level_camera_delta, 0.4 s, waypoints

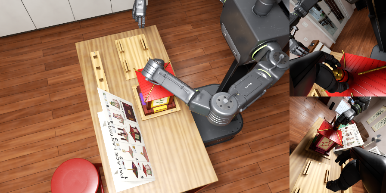R -1 1015 914, 1 100 0, -9 0 -100, 51, tips 13 8 105, 20 71 106, 5 71 105, -8 34 56, -18 33 50. L 75 1030 619, 0 100 0, -24 0 -97, 41, tips 15 -12 105, 20 -66 106, 5 -66 105, -8 -34 52, -18 -33 48. Base. Camera 1296, 1 90 44, 100 -1 0

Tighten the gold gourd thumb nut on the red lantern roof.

R500500500501500500499t500500500i500500500r500500500l499500499 L530453472500488500539t498523498i499477498m500476500r500500503l500500501 B500500500
